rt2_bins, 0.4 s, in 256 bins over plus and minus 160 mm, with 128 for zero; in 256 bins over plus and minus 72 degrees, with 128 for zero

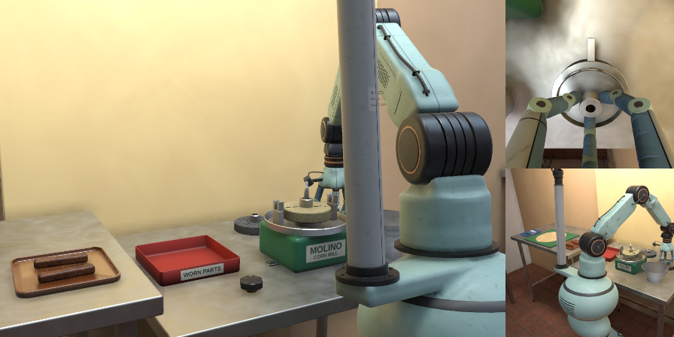R 505 -177 842, 0 0 -100, 88 -48 0, 29, tips 0 -21 147, 20 12 147, -20 12 147. Base. Camera -623 664 1232, 87 -45 -18, -46 -89 1

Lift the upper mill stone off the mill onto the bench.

0 128 128 128 128 128 128 176 128 121 128 132 130 128 123 131 128 128 128 128
